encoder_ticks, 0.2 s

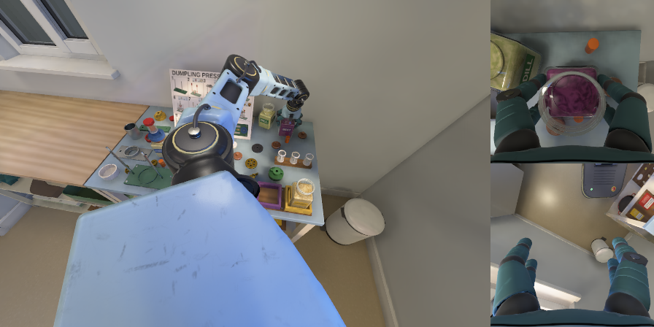R joints 1 110 30 117 -57 105 127, 343 -334 413, 0 0 -100, 0 100 0, 112, tips 19 -66 131, 19 66 131, -19 66 131, -19 -66 131. L joints 89 65 -120 59 -93 51 -31, 518 612 77, 19 29 -94, 85 -53 0, 68, tips 19 41 131, 19 -43 131, -19 -42 131, -19 42 131. Torso joints 761. Base. Head 69 54. Camera 79 69 631, 21 55 -81, 93 -36 0
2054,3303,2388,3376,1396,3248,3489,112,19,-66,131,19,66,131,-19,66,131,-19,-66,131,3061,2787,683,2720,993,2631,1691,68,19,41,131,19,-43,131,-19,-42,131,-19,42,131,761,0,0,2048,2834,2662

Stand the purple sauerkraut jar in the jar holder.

2055,3301,2387,3377,1396,3249,3489,112,19,-66,131,19,66,131,-19,66,131,-19,-66,131,3070,2793,684,2729,989,2638,1692,53,19,13,125,19,0,120,-19,0,120,-19,0,120,761,0,0,2048,2834,2662
